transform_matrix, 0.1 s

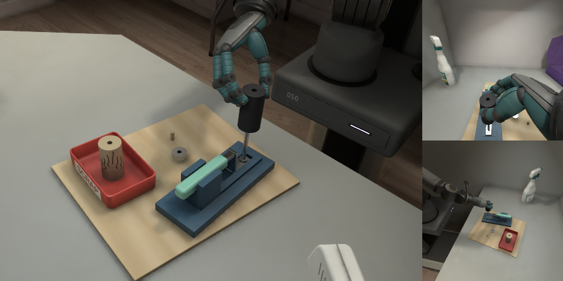R 478 42 910, 25 63 -73, 93 -36 1, 25, tips 13 19 104, 20 57 105, 5 57 105. Camera 918 315 1259, -61 -46 -65, -64 76 6
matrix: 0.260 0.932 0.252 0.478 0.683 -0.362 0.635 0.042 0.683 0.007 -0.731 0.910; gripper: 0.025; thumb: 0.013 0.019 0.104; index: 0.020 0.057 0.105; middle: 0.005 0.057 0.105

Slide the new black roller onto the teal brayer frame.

matrix: 0.261 0.932 0.252 0.479 0.682 -0.363 0.635 0.041 0.683 0.006 -0.730 0.902; gripper: 0.011; thumb: 0.014 0.031 0.102; index: 0.019 0.051 0.103; middle: 0.005 0.051 0.103
